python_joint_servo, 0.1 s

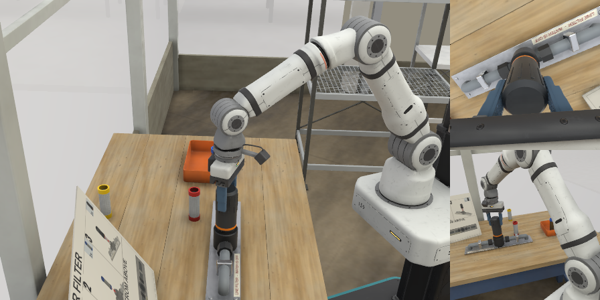R joints -1 30 88 0 62 45, 638 11 948, 0 0 -100, 69 72 0, 52. Torso joints 416. Camera 1075 988 1676, -35 -80 -48, -92 39 3
arm.servo_j([-0.019, 0.527, 1.535, -0.001, 1.080, 0.786])
arm.gripper.move(0.052)
torso.move(0.416)

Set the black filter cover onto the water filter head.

arm.servo_j([-0.021, 0.529, 1.534, -0.001, 1.079, 1.328])
arm.gripper.move(0.042)
